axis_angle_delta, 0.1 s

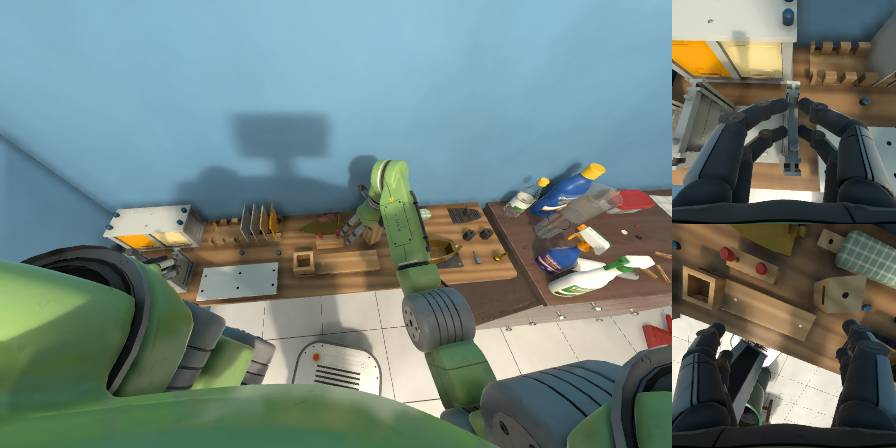R 499 -16 1026, 2 12 -99, 61 -79 -9, 126, tips 18 -74 147, 18 74 147, -18 74 147, -18 -74 147. L 304 621 956, 67 22 -71, 28 -96 -3, 9, tips 18 23 146, 18 -3 143, -18 -2 143, -18 23 147. Base. Camera 102 14 1653, 54 9 -84, 17 -99 0

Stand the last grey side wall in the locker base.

right position: 0.0 0.0 0.0
left position: 0.0 0.0 2.8; rotation: 0.92 -0.38 -0.03 0.1; gripper: 1.0; thumb: 0.0 0.1 0.0; index: 0.0 0.0 0.0; middle: 0.0 0.2 -0.2; ring: 0.0 -0.4 -0.1
base: 0.0 0.0 0.0
